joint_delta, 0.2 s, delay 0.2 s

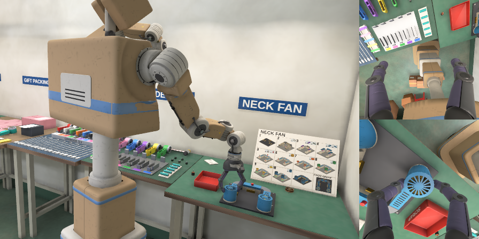R joints 40 -9 25 48 74 -67 133, 428 -344 60, 1 0 -100, -76 65 0, 52, tips 0 -35 146, 0 34 146. L joints 132 6 -112 85 -77 42 -103, 393 117 458, 0 0 -100, 0 -100 0, 126, tips 0 75 146, 0 -74 147. Torso joints 662. Base. Camera -544 -776 558, 78 60 -18, 62 -78 7

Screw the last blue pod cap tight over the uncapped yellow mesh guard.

R523484565490510558676498t500499500i500501500 L500500500499500501499500 B500500500
